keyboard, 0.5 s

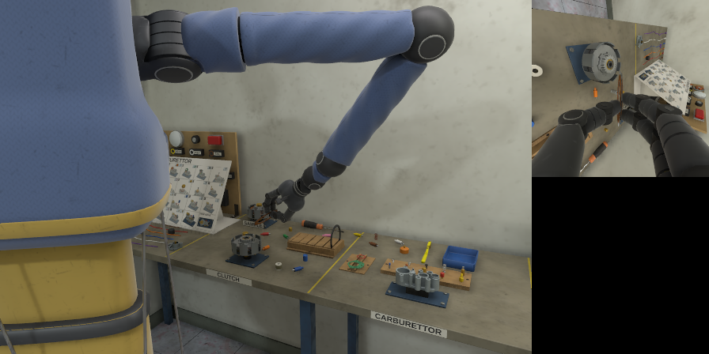R 6 437 1345, -51 60 61, -43 -80 42, 0, tips 0 -9 176, 15 10 178, -15 10 177. Base. Camera 632, -1 22 97, 100 4 0

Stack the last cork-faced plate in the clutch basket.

> a66 f33 s18 i10 e4 j11
